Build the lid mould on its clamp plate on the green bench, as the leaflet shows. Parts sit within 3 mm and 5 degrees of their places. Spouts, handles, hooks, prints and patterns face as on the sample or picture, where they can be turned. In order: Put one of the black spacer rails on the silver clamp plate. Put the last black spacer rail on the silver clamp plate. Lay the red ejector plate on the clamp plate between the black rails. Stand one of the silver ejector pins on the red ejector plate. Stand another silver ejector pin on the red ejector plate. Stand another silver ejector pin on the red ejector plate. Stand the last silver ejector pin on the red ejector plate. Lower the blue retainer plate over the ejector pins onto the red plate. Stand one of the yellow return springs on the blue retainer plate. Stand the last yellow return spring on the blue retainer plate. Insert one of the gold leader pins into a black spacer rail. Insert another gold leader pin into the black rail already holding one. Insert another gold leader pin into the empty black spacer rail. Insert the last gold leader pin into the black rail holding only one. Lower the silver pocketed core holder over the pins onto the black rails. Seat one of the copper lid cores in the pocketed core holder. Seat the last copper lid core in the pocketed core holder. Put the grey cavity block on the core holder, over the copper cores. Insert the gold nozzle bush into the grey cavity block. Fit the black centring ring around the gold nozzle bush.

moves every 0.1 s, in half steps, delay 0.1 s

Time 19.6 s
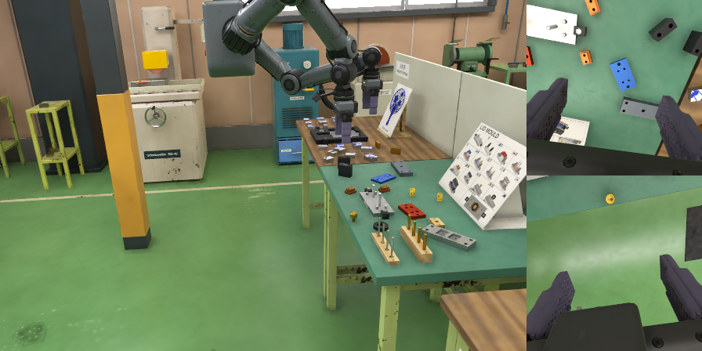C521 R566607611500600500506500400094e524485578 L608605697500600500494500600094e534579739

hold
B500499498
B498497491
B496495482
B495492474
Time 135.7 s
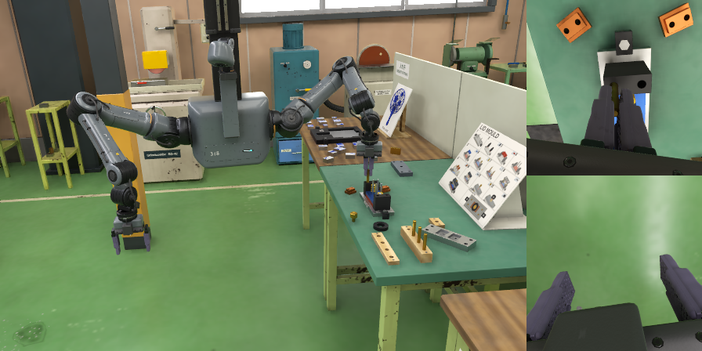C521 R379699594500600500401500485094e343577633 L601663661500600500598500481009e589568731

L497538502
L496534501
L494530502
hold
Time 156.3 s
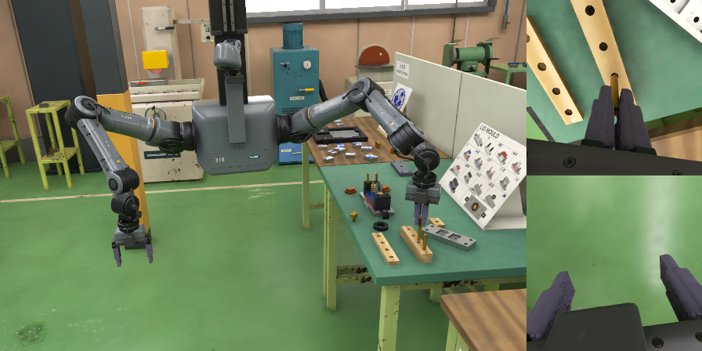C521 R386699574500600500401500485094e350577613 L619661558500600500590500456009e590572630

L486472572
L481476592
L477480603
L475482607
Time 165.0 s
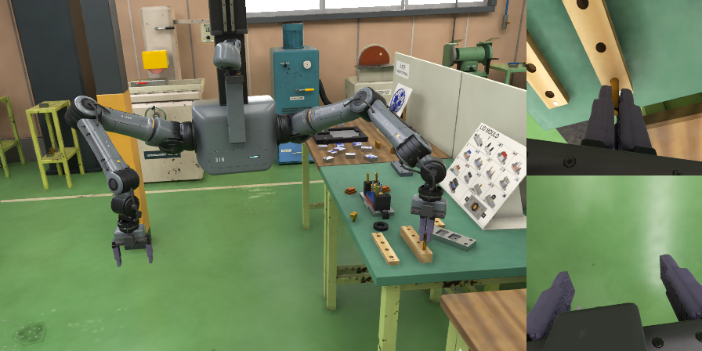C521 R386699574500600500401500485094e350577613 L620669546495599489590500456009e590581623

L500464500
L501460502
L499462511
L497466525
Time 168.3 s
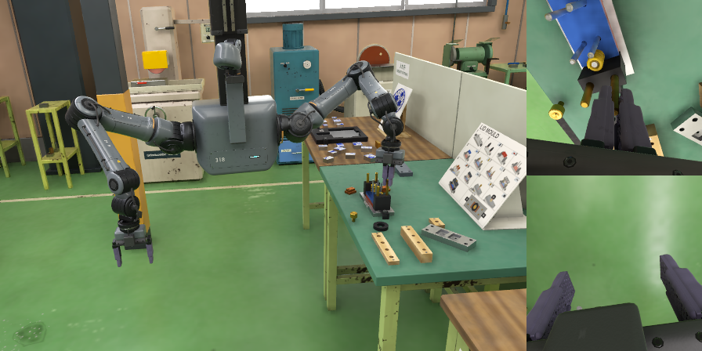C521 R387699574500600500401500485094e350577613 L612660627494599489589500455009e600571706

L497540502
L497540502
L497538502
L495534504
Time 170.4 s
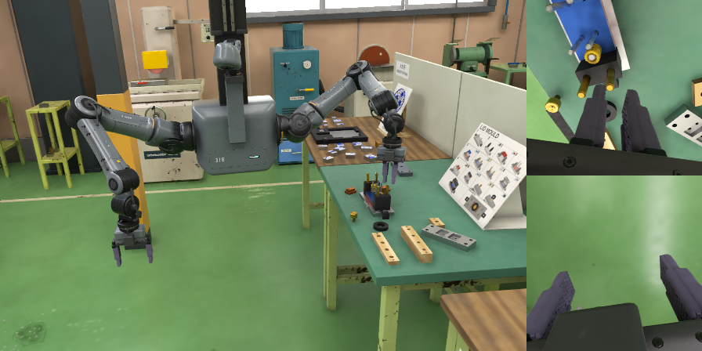C521 R386699574500600500401500485094e350577613 L615654623495599490594501465020e601570701

L541502442504464499540
L542512441506464501540e521506427
L541516439503464500540e517508425
L540522438503462500540e513510426
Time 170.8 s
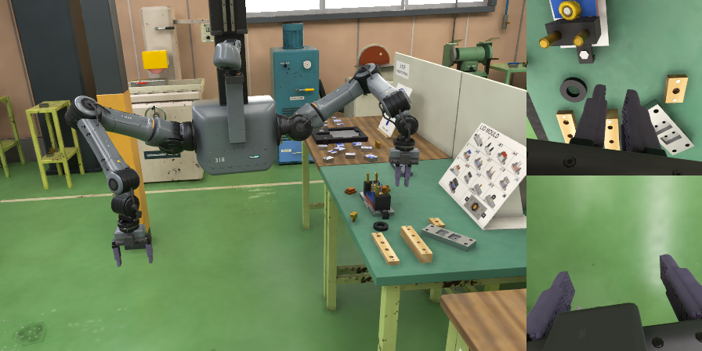C521 R386699574500600500401500485094e350577613 L624656610498600492600502492032e606572686

L541526439503462500540
L541528439504464499529
L542528441504462499500
L541530439503462500500
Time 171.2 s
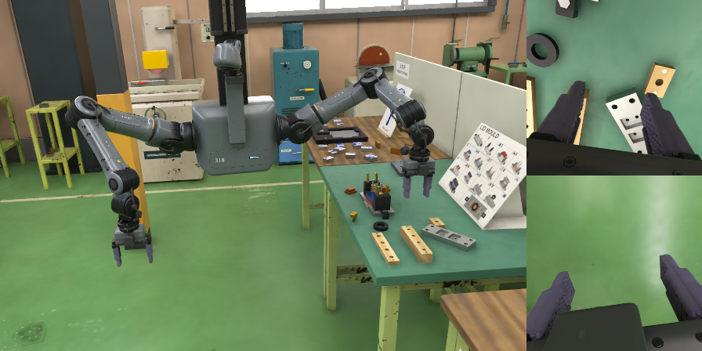C521 R386699574500600500401500485094e350577613 L632661598499600495598502518069e607574667

L541532439503464500500
L542532441504464499500
L542530441504462499500
L540526440503464500500
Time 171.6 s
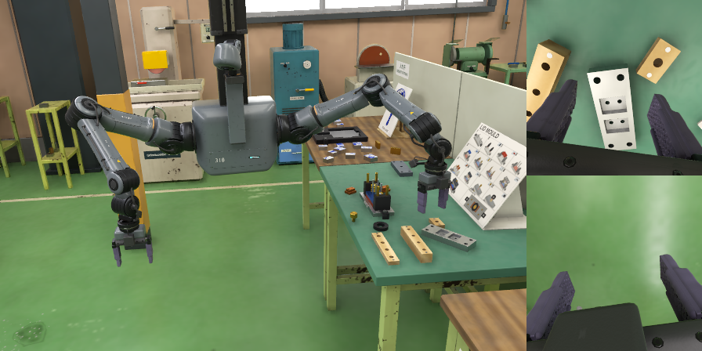C521 R386699574500600500401500485094e350577613 L641667584500600498589501545076e604578647

L538524445503466500500
L528518458502474499500
L518514471502484499500
L510506487500492500500
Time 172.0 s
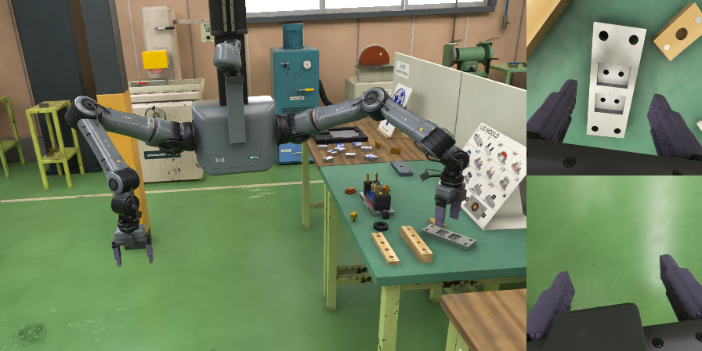C521 R386699574500600500401500485094e350577613 L648672574500600500577500564076e599587631

L505502496
hold
hold
L500518500
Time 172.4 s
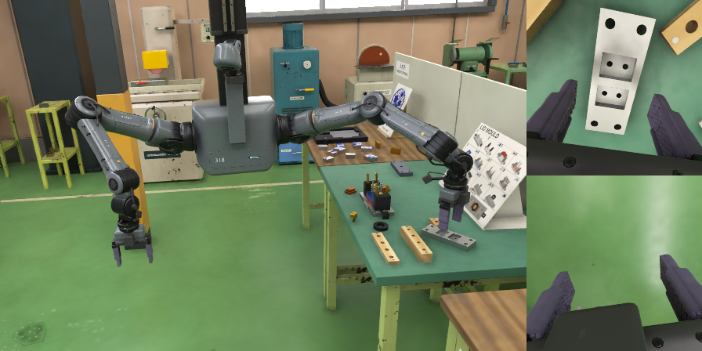C521 R386699574500600500401500485094e350577613 L649673573500600500575500566076e599587631

L501536502
L500552503
L500556500
L500544500500498500500
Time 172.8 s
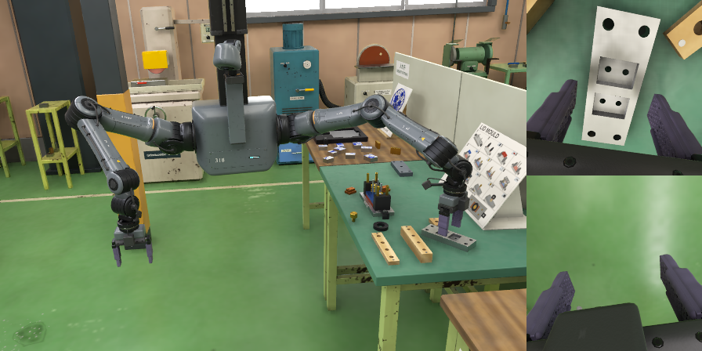C521 R386699574500600500401500485094e350577613 L649683573500600500576500566076e601592630

L502524499
L502508499499500498500
hold
hold
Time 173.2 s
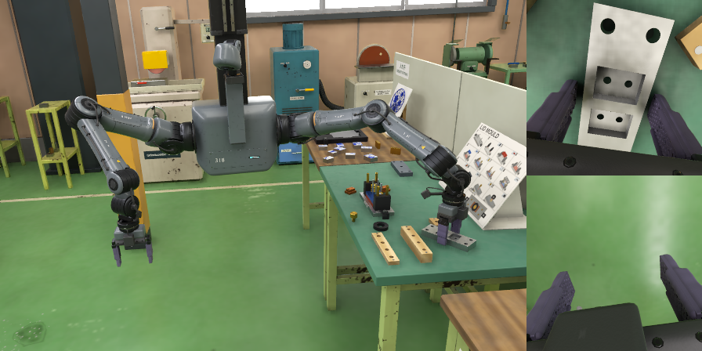C521 R386699574500600500401500485094e350577613 L649686573500600500575500566076e601594631

L500500500500500500460
L500500500500500500460
L500500500500500500460
hold
hold
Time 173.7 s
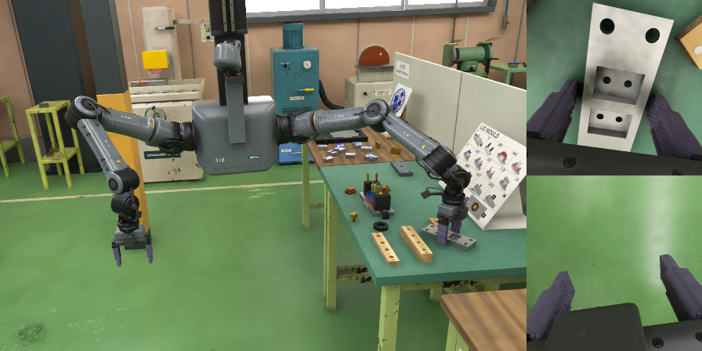C521 R386699574500600500401500485094e350577613 L649686573500600500575500566068e601594631

L500500500500500500460
L501500502500500500460
L500500500500500500490
L500498500500500500490
L500486500500500500490
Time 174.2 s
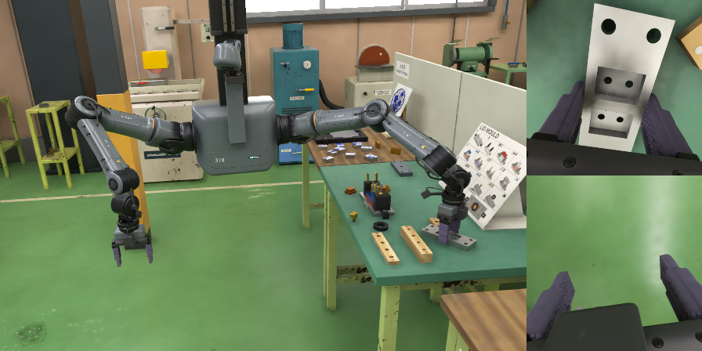C521 R386699574500600500401500485094e350577613 L649686573500600500575500566058e601594631

L500468503
L494446512500504500500
L486430524500508500500
L473420550500514500500
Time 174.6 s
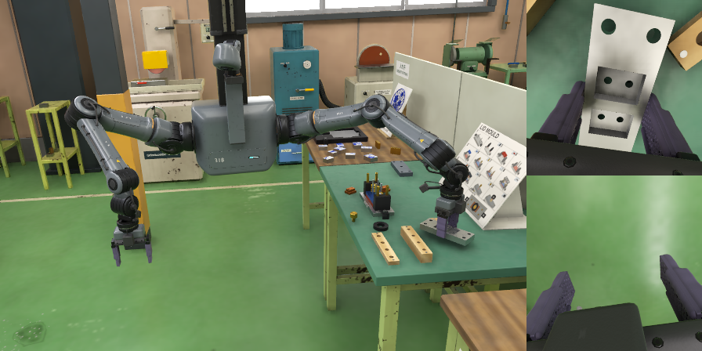C521 R386699574500600500401500485094e350577613 L646676577500600500578500563058e602587636

L460424572500518500500
L454434583500520500500
L449440584500522500500
L449438581501524502500e505464606
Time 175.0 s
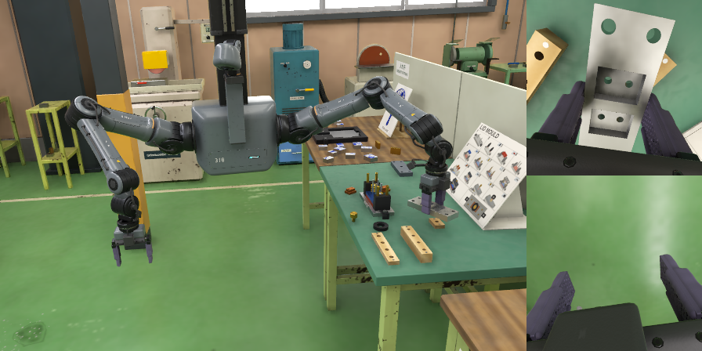C521 R386699574500600500401500485094e350577613 L637664593501600500586499551058e607577660

L451440580501522502500e486448595
L452446581500522500500e469434589
L450454585500522500500e463440591
L450468588501522502500e470464591
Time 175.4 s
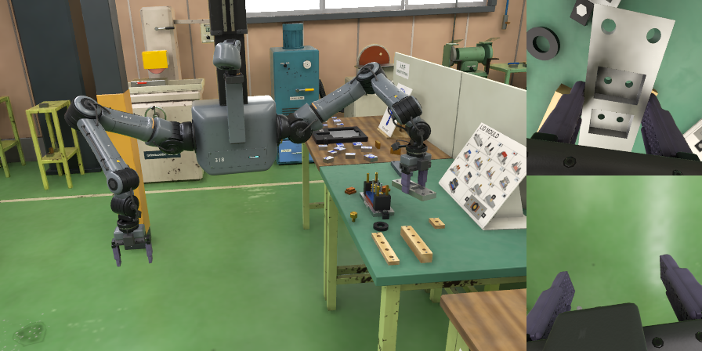C521 R386699574500600500401500485094e350577613 L626654611501600499594500535058e603566681

L452478587501522502500e474482590
L452488584500522500500e473490588
L452496584500522500500e468492585
L452504584500520500500
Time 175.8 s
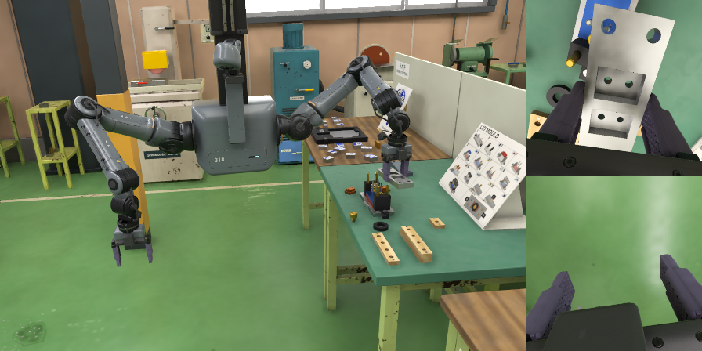C521 R386699574500600500401500485094e350577613 L613653632500600499599500517058e597564701

L454506580500520500500e467508577
L466506560502516499500e476508557
L480506539502510499500e482502532
L491500517501504502500e488496514
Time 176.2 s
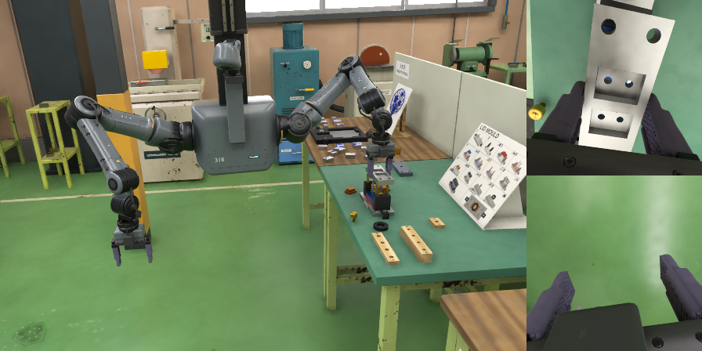C521 R386699574500600500401500485094e350577613 L606657644500600500600500507058e592565714

Le494496505
L503492500500500500500
hold
hold
L503496498
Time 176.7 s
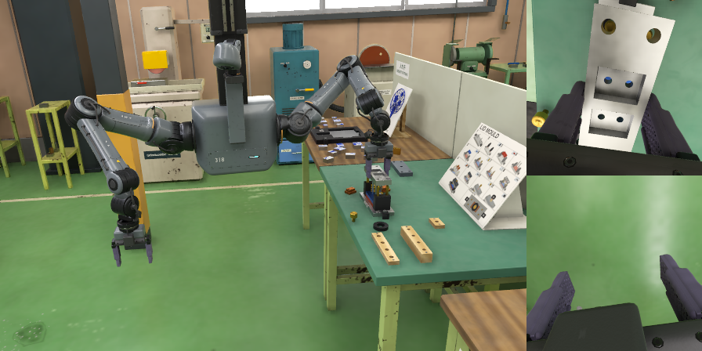C521 R386699574500600500401500485094e350577613 L606657644500600500600500507058e591565715

L503502498
L503504498
L502504499
L503504500
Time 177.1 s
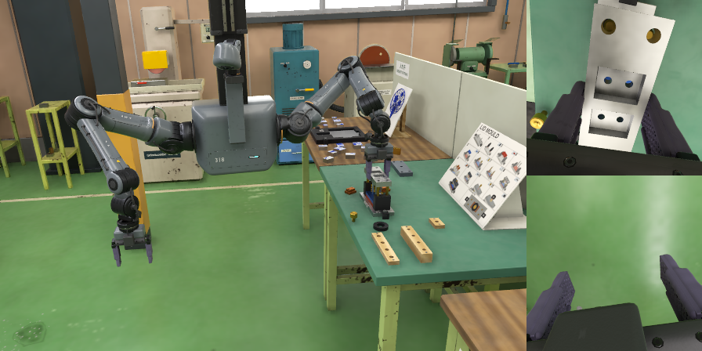C521 R386699574500600500401500485094e350577613 L606659644500600500600500506058e592566714

L501504502
L501504502
L500502500
L500498500
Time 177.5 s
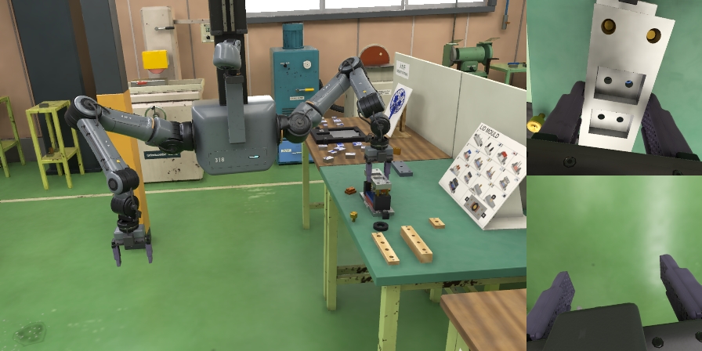C521 R386699574500600500401500485094e350577613 L606661644500600500600500506058e593567714

hold
hold
L500502500
L500512500
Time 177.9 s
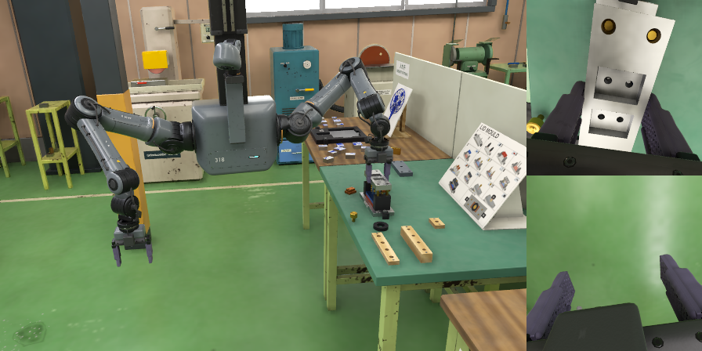C521 R386699574500600500401500485094e350577613 L606662644500600500600500506058e594567713

L500518500
L500518500
L502514499
L503508500
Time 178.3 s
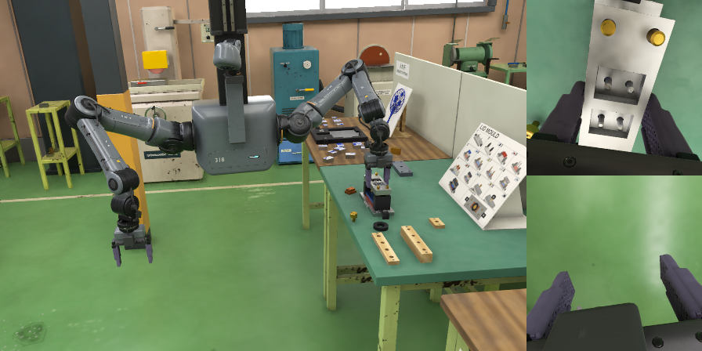C521 R386699574500600500401500485094e350577613 L606667644500600500600500507058e596569712

hold
hold
L500502500500500500510
hold
hold
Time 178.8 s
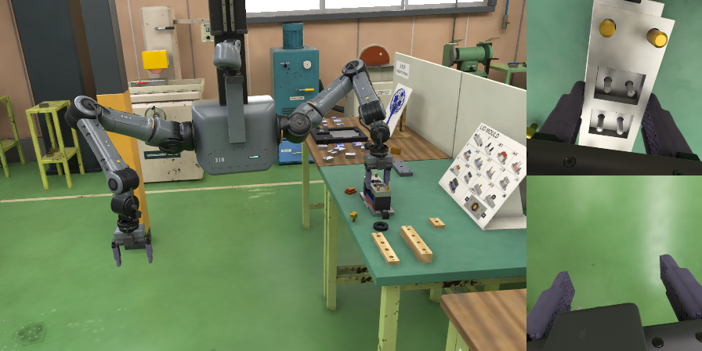C521 R386699574500600500401500485094e350577613 L606668644500600500600500507058e596569712

hold
hold
hold
L500498500
L500484500
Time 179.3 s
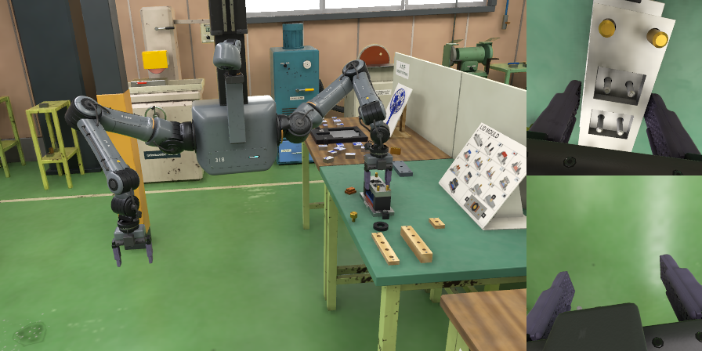C521 R386699574500600500401500485094e350577613 L606668644500600500600500507068e596569712

L501470502
L503462508500506500500
L506460513500514500500
L511464524500524500500
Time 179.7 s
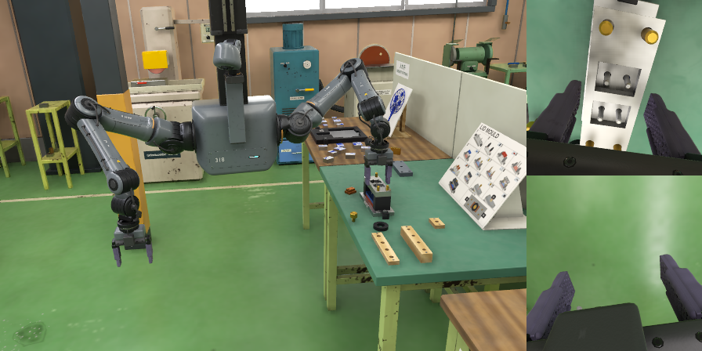C521 R386699574500600500401500485094e350577613 L607661645500600500600500503068e592566715

L516470533500532500470e478504533
L519474536500538500500e482508535
L519480536500538500500
L517486538500538500500
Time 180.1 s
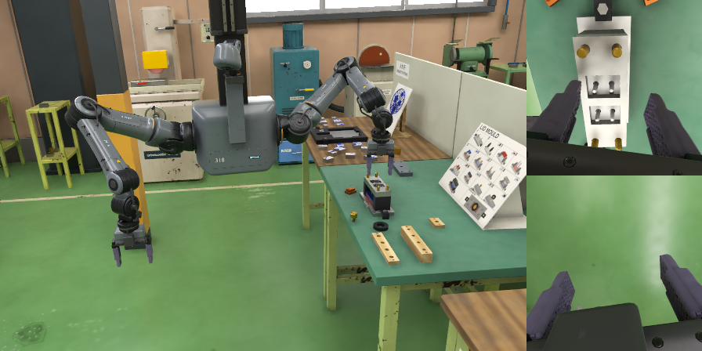C521 R386699574500600500401500485094e350577613 L611655652500600499598500478068e587566722

L517492538500538500500
L519498536500538500500
L519504536500538500500e488508520
L519512536502538499500e497524525
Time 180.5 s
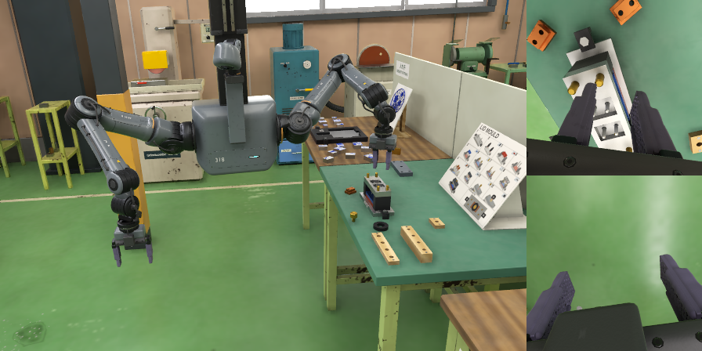C521 R386699574500600500401500485094e350577613 L614654660500600499587500451038e582565726

L517522538502538499500e496520521
L517534538500538500500
L520542538500538500500
L519548536500538500500
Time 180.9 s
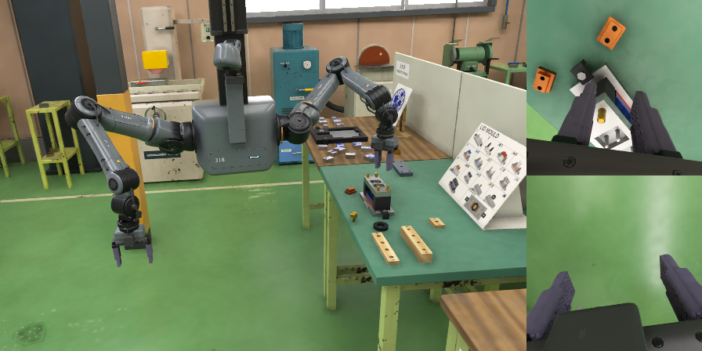C521 R386699574500600500401500485094e350577613 L618660669500600500570500428038e581569730

L517550538502538499500
L515550534500534497500
L514546527499528498500
L508536517500518500500
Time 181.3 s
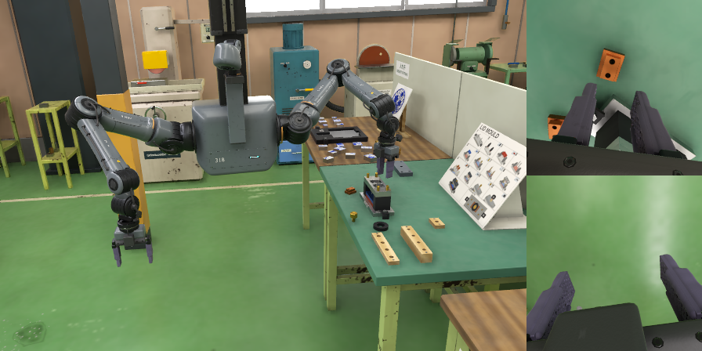C521 R386699574500600500401500485094e350577613 L622671676500600500548500412038e582571732

L503526508500508500500
L501514502
L500504500
L500500500500500500500
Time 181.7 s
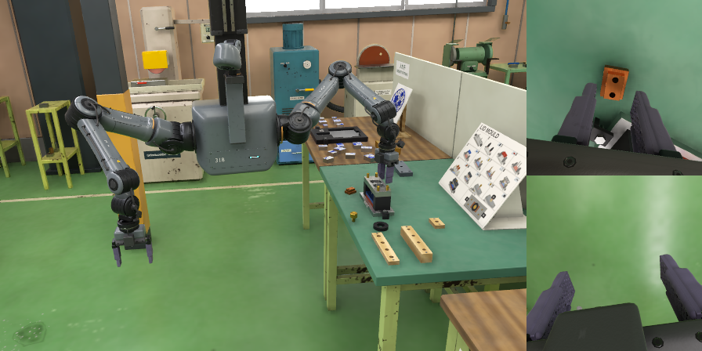C521 R386699574500600500401500485094e350577613 L623676678500600500542500409038e583572731

hold
L500502500
L500510500
L500520500
L500530500
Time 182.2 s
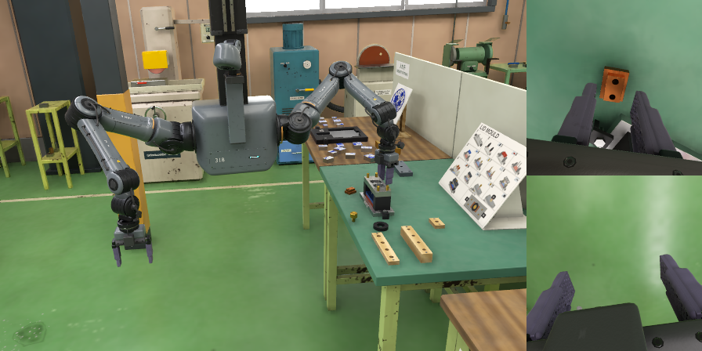C521 R386699574500600500401500485094e350577613 L623678678500600500542500409038e584573731

L500534500
L500526503
L501514502
L500504500
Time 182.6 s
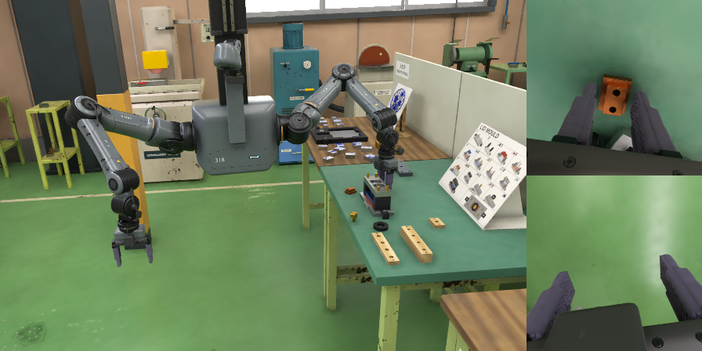C521 R386699574500600500401500485094e350577613 L623683678500600500542500409038e586575731

hold
L500500500
L500500500500500500462
hold
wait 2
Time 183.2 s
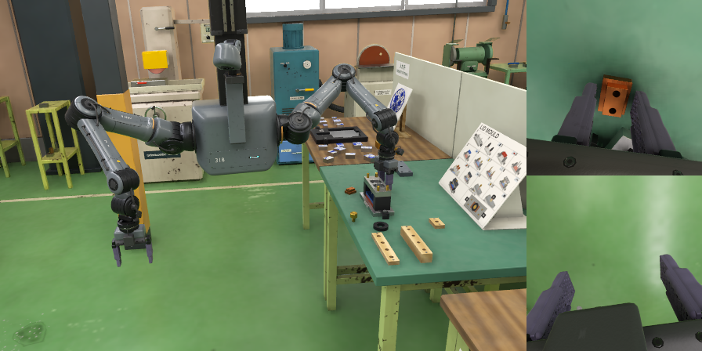C521 R386699574500600500401500485094e350577613 L623684678500600500542500409029e586575731

hold
hold
L501498502
L500482500
L500462500
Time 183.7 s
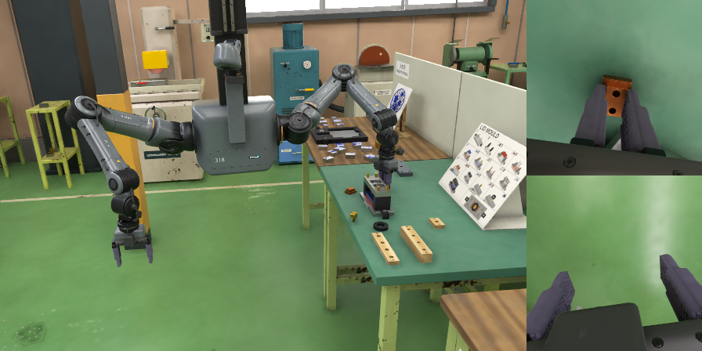C521 R386699574500600500401500485094e350577613 L623683678500600500542500409019e585575731

L499442498
L498426494500502500500e478494515
L493418482500506500500e486502514
L488416469500508500500e490488500
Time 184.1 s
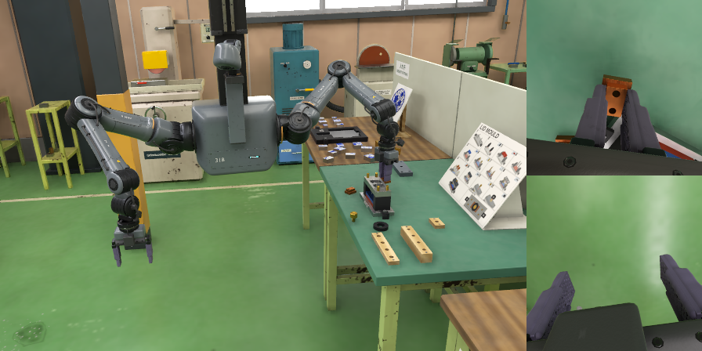C521 R386699574500600500401500485094e350577613 L622667676500600500541499409019e581572733

L480422452501512502500
L475432436501518502500
L469452420500522500500e518474458
L463470409500524500500e529478449
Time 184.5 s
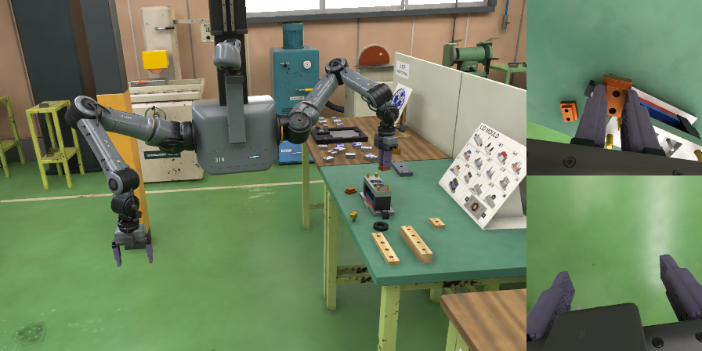C521 R386699574500600500401500485094e350577613 L617652663500600500529500404019e582566727

L461492409498526501500e540492445
L466506415498524501500
L472516430498518501500
L478522446500514500500
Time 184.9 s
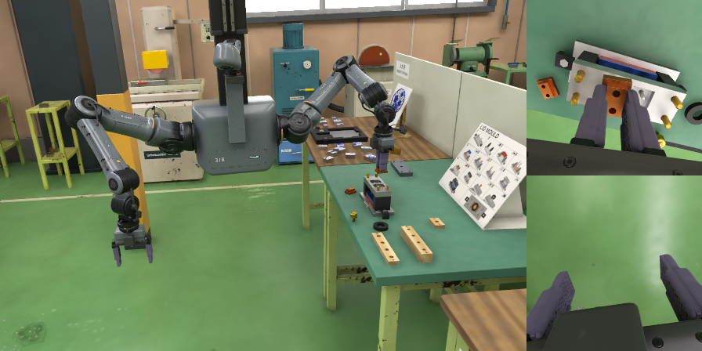C521 R386699574500600500401500485094e350577613 L609653645500600500512500401019e592566715

L484522464500510500500
L491518476500506500500
hold
L500502497
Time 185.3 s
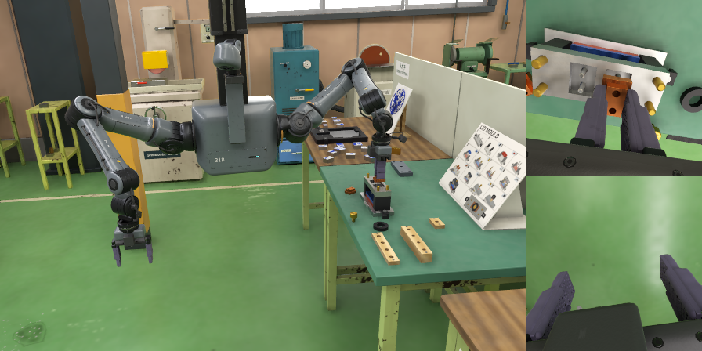C521 R386699574500600500401500485094e350577613 L607656639500600501507501400019e596568710

hold
hold
L500504500
L501508502499500498500
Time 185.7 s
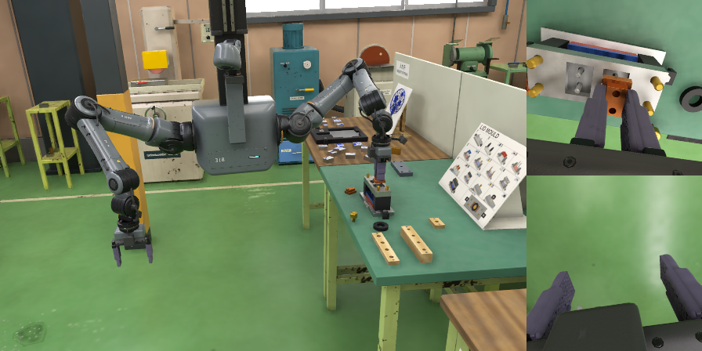C521 R386699574500600500401500485094e350577613 L607657639500600500507500400019e596568710

L501510502
L500512500
L500514500
L500516500
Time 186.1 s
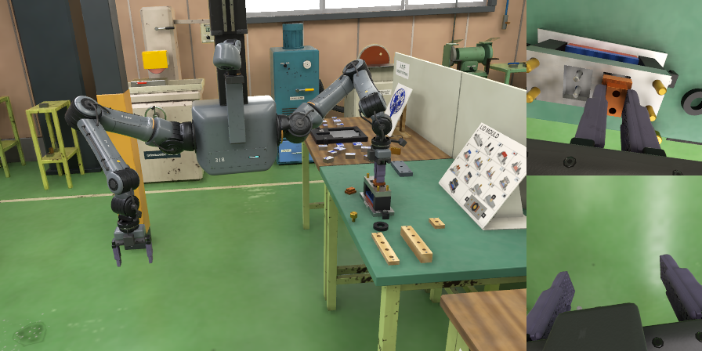C521 R386699574500600500401500485094e350577613 L607660639500600500507500400019e597569710

L498520501
L498526501
L497528502
L494526502
